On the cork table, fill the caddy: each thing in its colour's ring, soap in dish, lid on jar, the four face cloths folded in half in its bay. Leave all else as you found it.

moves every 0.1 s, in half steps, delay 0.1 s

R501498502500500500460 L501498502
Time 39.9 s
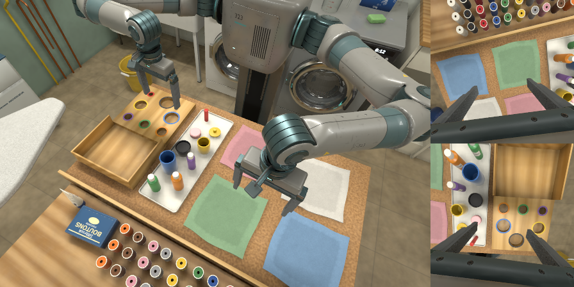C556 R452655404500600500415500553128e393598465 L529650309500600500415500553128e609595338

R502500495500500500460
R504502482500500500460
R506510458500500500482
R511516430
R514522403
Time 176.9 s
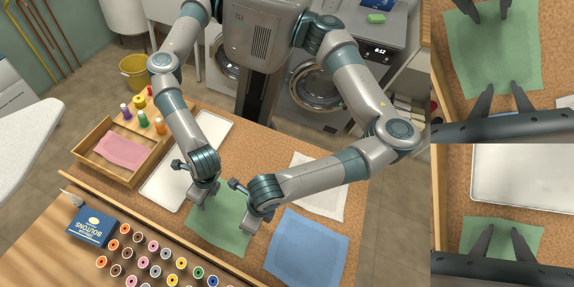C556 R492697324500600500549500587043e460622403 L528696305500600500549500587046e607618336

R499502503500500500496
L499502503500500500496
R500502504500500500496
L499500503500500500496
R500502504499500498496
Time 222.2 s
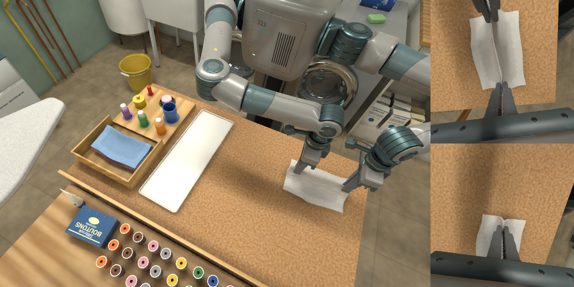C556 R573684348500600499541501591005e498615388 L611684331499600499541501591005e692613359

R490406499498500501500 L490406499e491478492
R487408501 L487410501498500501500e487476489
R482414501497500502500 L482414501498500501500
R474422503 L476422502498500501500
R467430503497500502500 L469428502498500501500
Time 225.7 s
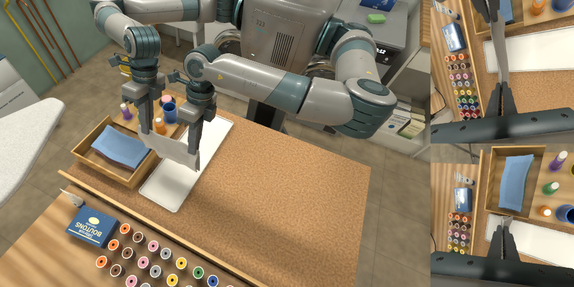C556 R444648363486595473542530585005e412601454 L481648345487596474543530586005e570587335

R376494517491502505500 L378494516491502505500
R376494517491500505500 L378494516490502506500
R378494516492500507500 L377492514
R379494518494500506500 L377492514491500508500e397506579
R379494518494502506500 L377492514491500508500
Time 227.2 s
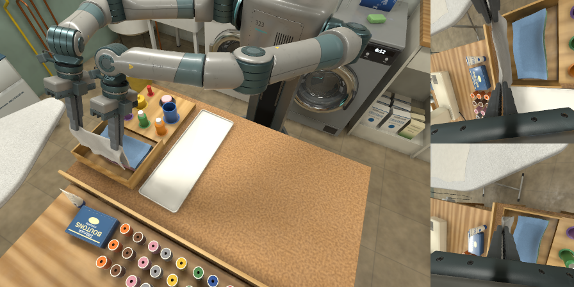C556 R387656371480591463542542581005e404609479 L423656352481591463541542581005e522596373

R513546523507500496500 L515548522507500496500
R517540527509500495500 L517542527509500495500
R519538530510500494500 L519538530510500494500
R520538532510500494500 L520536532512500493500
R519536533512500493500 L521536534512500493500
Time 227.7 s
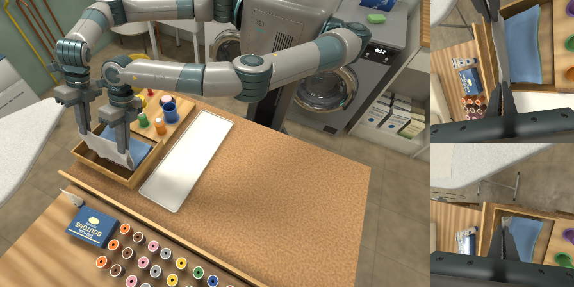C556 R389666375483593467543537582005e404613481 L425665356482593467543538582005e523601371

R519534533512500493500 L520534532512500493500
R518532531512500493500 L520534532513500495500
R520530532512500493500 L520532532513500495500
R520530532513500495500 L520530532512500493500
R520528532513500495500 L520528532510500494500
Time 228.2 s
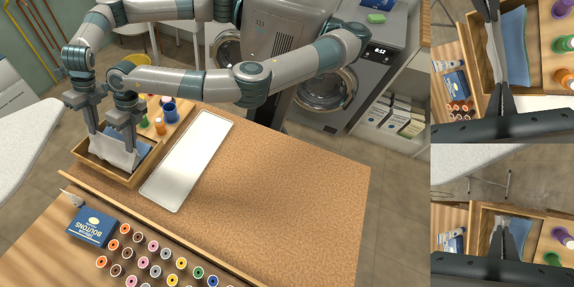C556 R392673381487596474544529585005e404615483 L428673362486596474544529585005e523606370

R518528531511500496500 L520528532510500494500
R518526531509500495500 L519526530509500495500
R516522528507500496500 L517522527507500496500
R514514520 L514514520
hold
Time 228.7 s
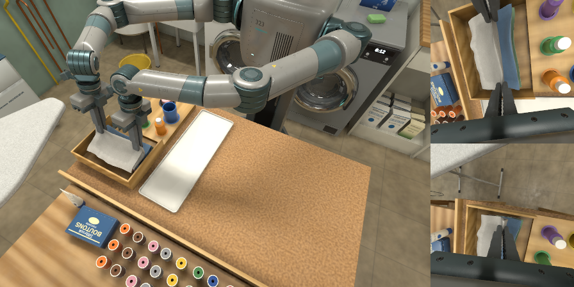C556 R395679387490598481545522587005e404617485 L431678367490598481545522587005e523609369

hold
hold
hold
R505504509 L507504508
R509510516 L511510515
R512514521 L514514520e502504499
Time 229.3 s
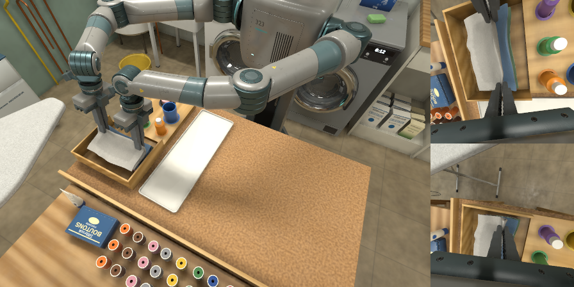C556 R396680388490598482545521587005e404617486 L432680369490598481545521587005e523610369

R514512520 L514514520
R511508515 L511508515
R507504508
hold
hold
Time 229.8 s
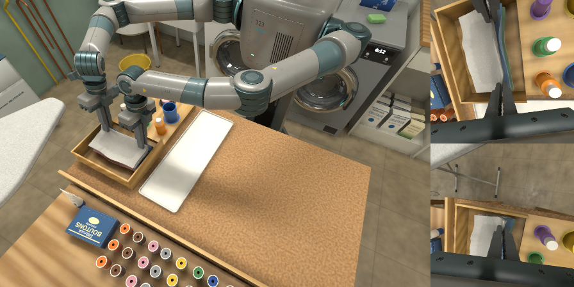C556 R397682391490598481545521587005e404618489 L434682372490598481545521587005e524610368

hold
hold
R503496501500500500515 L503498501500500500515
hold
hold
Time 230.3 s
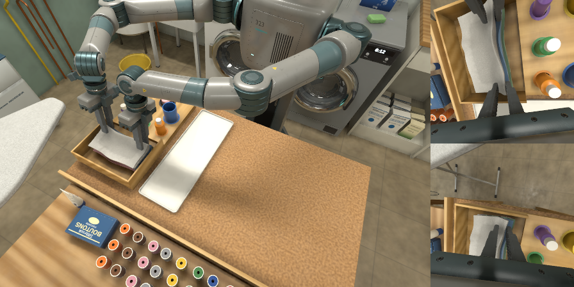C556 R397682391490598482545521587020e404618489 L434682372490598481545521587020e524610368

hold
R503498501
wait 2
R507494508 L507494508
R511490515 L511490515
R512484521 L514484520
R512476521 L514476520
R511458515 L512460516
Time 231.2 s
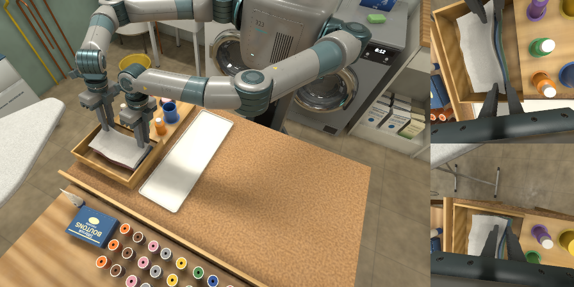C556 R398681393490598481545521587020e403618490 L435681374490598481545521587020e524610368

R508440509e499474503 L509442511
R505424504 L507424505
R504416502 L505416502
R505426502 L504426500
R505440502 L503442501
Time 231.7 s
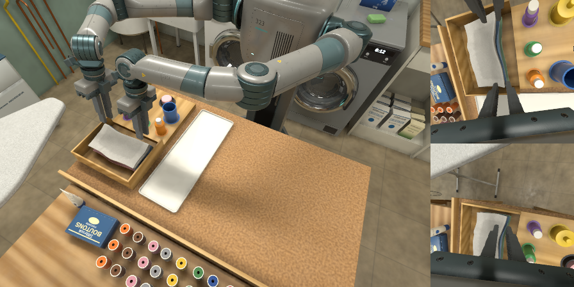C556 R399669395490598481545521587020e403614492 L436669376490598481545521587020e525604367

R503464501 L503464501
hold
hold
hold
hold
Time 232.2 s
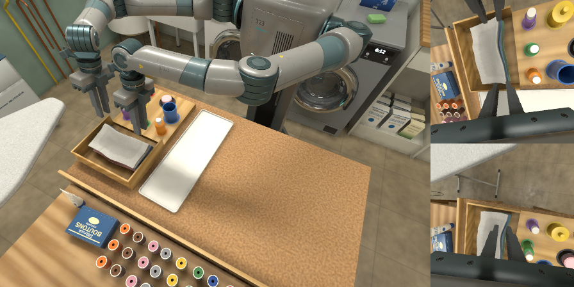C556 R399664395490598482545521587020e403611491 L436664376491598481545521587020e525600368

R508486502500500500540 L510488501501500502540
R514474504500500500540 L517476502501500502540
R526452501500500500540 L532454500500500500540
R538436502500500500540 L549436497500500500540
R554428497502500499540 L570430490502500499540e546456456
R564434496504500500540e504466470 L589434479503500498539
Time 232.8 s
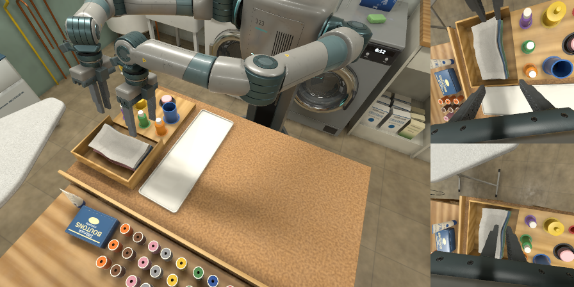C556 R403657395491598481545521587032e403609491 L440657375490598481545521587100e528597365

R575450487504500500540e504472463 L608452467505500497500
R581466484506500499540 L618466456507500496500
R585478480507500496540 L627478449507500496500
R587484479507500496528 L629484448507500496500
R587486479507500496500 L632488446507500496500e607502421
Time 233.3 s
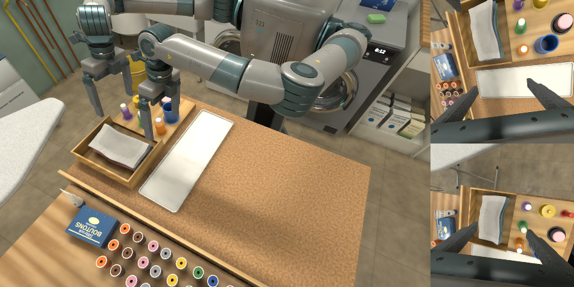C556 R417649392492598485545517587128e404604484 L461649368491598484545518587128e544591350

R588486480507500496500 L632488446506500494500e611500428
R588486480 L632488446508500493500e612502434
R588486480507500496500 L632488446508500493500e618500440
R587486479 L632488446509500495500e621504445
R588486478507500496500 L632488446507500496500
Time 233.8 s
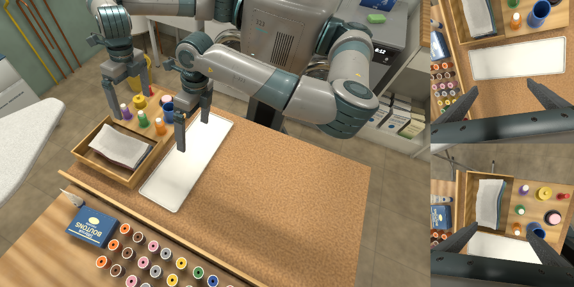C556 R433647388494599489546513588128e406601473 L486647358493599489546513588128e566590335

R588486478507500496500 L632486446507500496500
R587486479507500496500 L632486446506500494500
R587488479507500496500 L631488447506500494500
R587488479507500496500 L631488447506500494500
R587486479 L631488447507500496500
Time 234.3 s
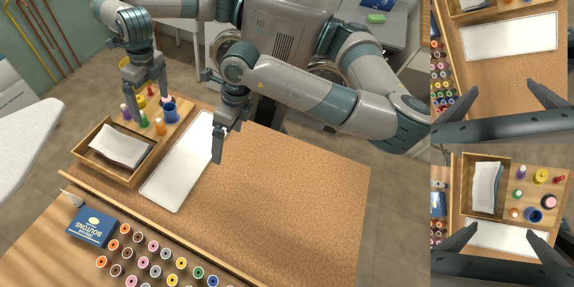C556 R450644384496600493546508588128e410598460 L511645347495600493546508588128e591591327

R587486479505500497500e533468436 L631488447509500495500e627510488
R588486480507500496500e535454441 L630486445
R587486479507500496500e536454443 L629486448506500494500
R581488482 L621488450506498494500
R574488484504500495500 L609488457
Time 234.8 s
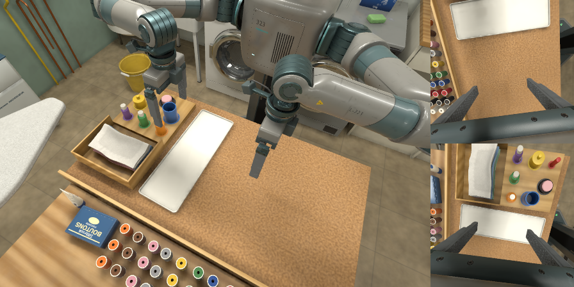C556 R467642379498600498546503589128e416591448 L536642336498600497547503588128e617593325

R557490486 L584492466505500497500
R539492492502500496500 L561492477
R523496496 L534496488
L518496495
R504498502
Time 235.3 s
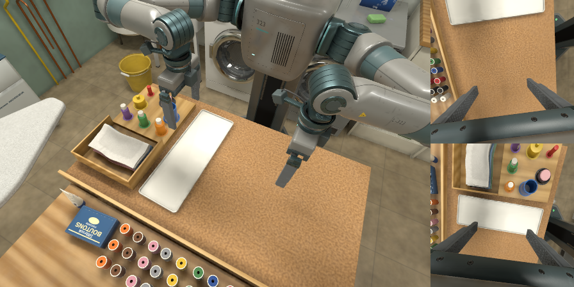C556 R476641377500600500546500589128e421588440 L550641330499600500547500588128e632595326

hold
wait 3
R498500504 L498498504
R496500505 L496498505
hold
hold
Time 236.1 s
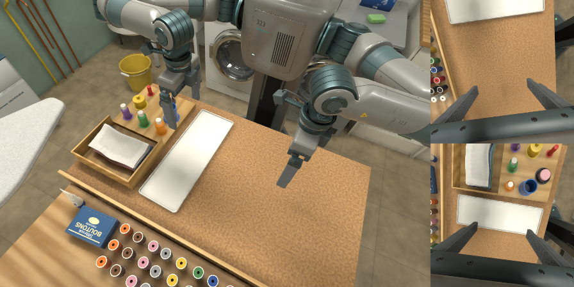C556 R476641377500600500546500589128e421588440 L550641330499600500547500589128e633595326

hold
hold
hold
hold
hold
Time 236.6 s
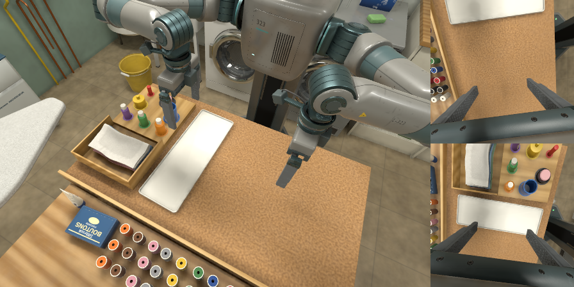C556 R476641377500600500546500589128e421589440 L550641330499600500547500589128e632595326

hold
hold
hold
hold
hold
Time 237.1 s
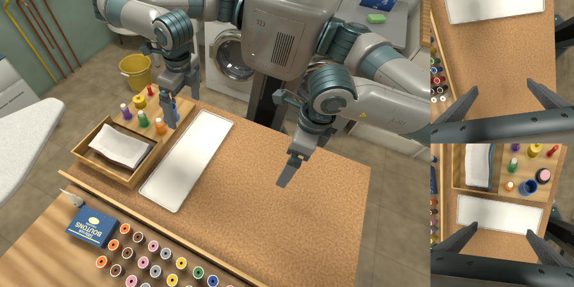C556 R476641377500600500546500589128e421589440 L550641330499600500547500589128e632595326

done
